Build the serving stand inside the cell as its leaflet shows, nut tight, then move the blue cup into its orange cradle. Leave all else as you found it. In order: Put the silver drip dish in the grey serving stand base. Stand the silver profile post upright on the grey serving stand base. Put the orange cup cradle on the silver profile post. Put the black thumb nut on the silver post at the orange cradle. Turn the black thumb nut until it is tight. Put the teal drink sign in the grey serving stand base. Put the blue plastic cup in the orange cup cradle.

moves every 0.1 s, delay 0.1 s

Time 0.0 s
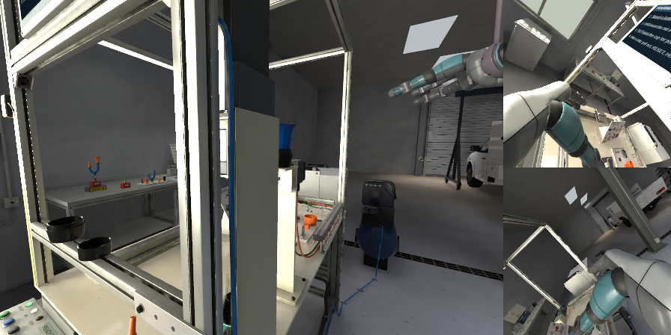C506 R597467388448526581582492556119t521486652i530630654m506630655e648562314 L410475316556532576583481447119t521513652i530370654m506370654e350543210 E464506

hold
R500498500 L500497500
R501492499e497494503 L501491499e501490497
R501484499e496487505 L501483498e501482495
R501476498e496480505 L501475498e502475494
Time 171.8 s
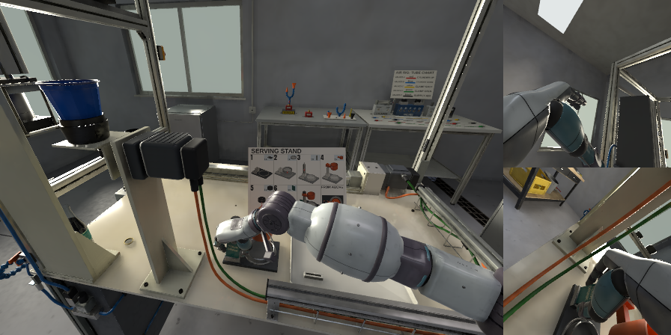C527 R483636371497595530402491518024t522527654i522587655m509556580e608590297 L351458292490526596568573488119t521514652i530370654m506370654e328558187 E510527

R501500501499500498500
R501500501498500497500
R500501501498500497500
R499501500499500497500
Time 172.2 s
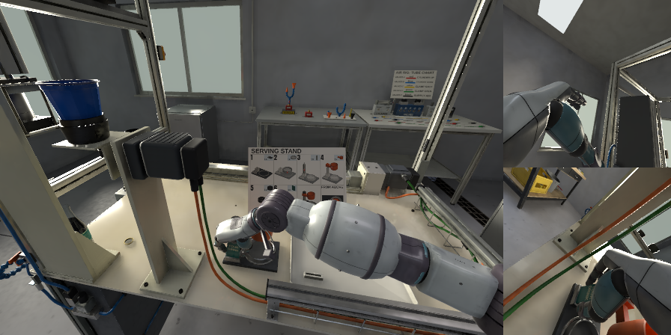C527 R484636371500596528402495519024t522528653i522588655m509556580e607588298 L351458292490526596568573488119t521514652i530370654m506370654e328558187 E510527

R499502499
R500502500500499498500t499505499
R500503500
R499503500500500499500
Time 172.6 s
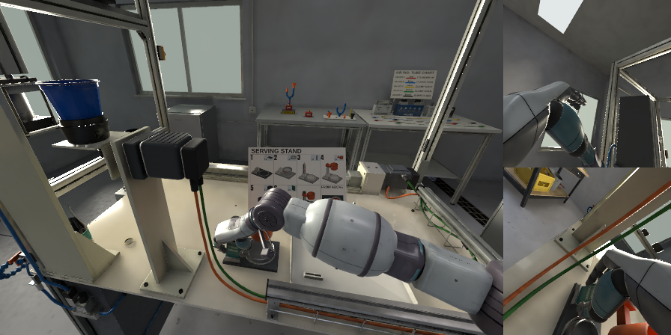C527 R483636371503596528402498518024t522528653i522588655m509556580e605588299 L351458292490526596568573488119t521514652i530370654m506370654e328558187 E510527

R499504500
R500503500
R500503500
R500504500
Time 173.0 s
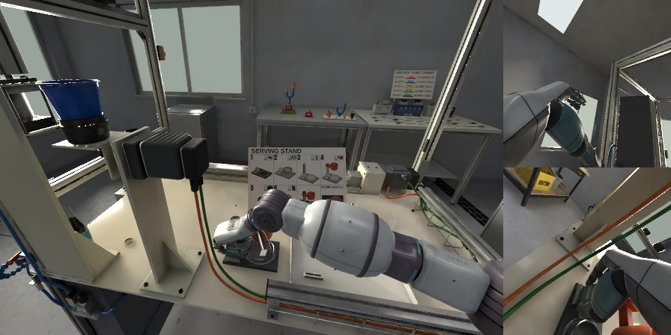C527 R483638371503596528402498518024t522528653i522588655m509556580e605588299 L351458292490526596568573488119t521514652i530370654m506370654e328558187 E510527

R500504501
hold
R501502501
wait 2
R500500501
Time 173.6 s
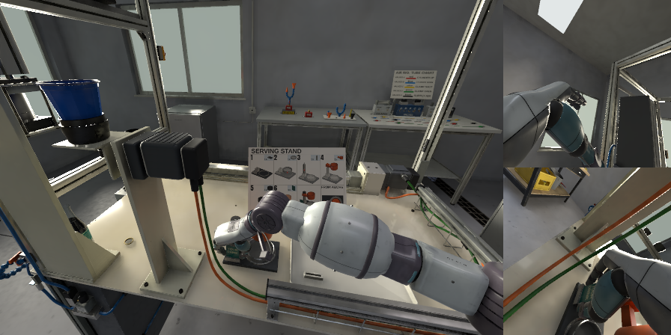C527 R483638371503596528402498518024t522527653i522588655m509556580e605589299 L351458292490526596568573488119t521514652i530370654m506370654e328558187 E510527

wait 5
Rt500503499i501496499
Rt500501500i500499500
Rt500499500i500501500
hold
Rt500499500i500501500
Rt500499500i500501500
Rt500495500i499505500
Ri499505500m500499506
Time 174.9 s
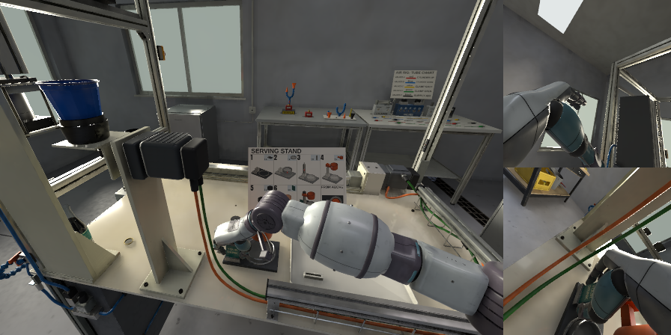C527 R483638371503596528402498518028t522525653i522591655m509556580e605589299 L351458292490526596568573488119t521514652i530370654m506370654e328558187 E510527

Rm500499509
Rt500499500m500499509
Rm500500506
hold
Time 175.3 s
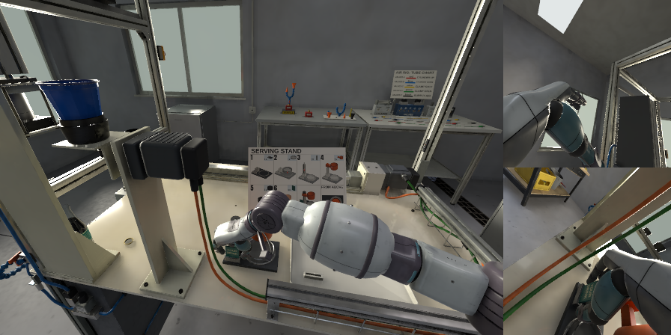C527 R483638371503596528402498518033t522521653i521594655m509554590e605589299 L351458292490526596568573488119t521514652i530370654m506370654e328558187 E510527

Rm500500502
hold
R500499500m500500501
R500498500
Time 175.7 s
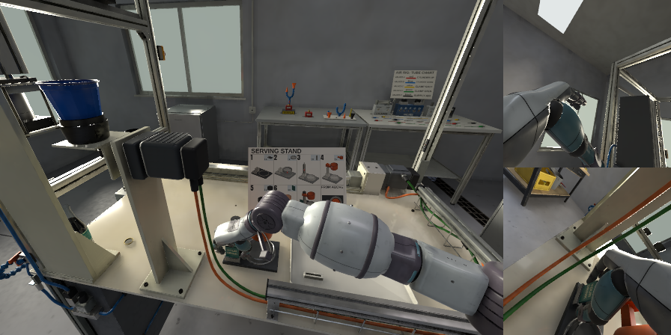C527 R483638371503596528402498518033t522521653i521595655m509554592e605589299 L351458292490526596568573488119t521514652i530370654m506370654e328558187 E510527

R501496500
R501495500
R500494500499500501500
R500495500499500502500
